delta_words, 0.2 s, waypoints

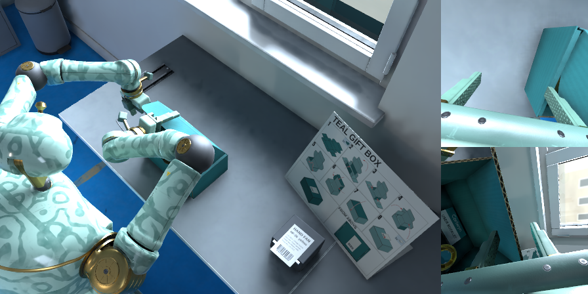R -150 1013 794, 68 33 66, 23 -95 23, 54. L -281 1162 928, 12 98 -13, 70 -18 -70, 110. Base. Camera 1261, 0 82 57, 100 0 0

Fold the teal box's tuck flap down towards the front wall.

R left 19 up 15 near 17 tipnear 11 tipleft 11 L left 2 down 7 tipaway 1 tipleft 2 B500500500
